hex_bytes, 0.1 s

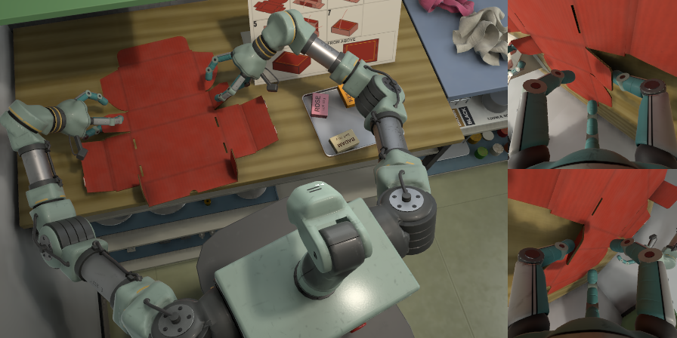R -48 1046 694, -68 67 -29, -62 -74 -26, 60, tips 0 -38 146, 33 19 147, -33 19 147. L -336 1067 613, 52 71 48, -51 71 -48, 59, tips 0 38 147, 32 -19 147, -33 -19 147. Base. Camera 1116, 4 91 40, 100 -4 0

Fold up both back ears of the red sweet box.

7F58928727D87FC7FE93B80080080080080080080080080084674C80783A7FE807947800800800800800800800800800800800800
